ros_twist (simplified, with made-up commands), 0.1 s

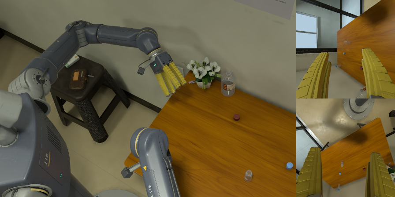R 429 -124 1136, 0 0 -100, -15 99 0, 110. L 547 252 1033, 29 -84 -46, -45 31 -84, 80. Camera 502 -561 2272, -5 54 -84, 97 -16 -16

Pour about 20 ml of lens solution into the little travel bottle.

right_twist: {linear: {x: 0.000, y: 0.000, z: 0.000}, angular: {x: 0.00, y: 0.00, z: 0.00}}
right_gripper: {position: 0.110}
left_twist: {linear: {x: 0.052, y: -0.009, z: -0.028}, angular: {x: -0.60, y: 0.12, z: 0.43}}
left_gripper: {position: 0.079}
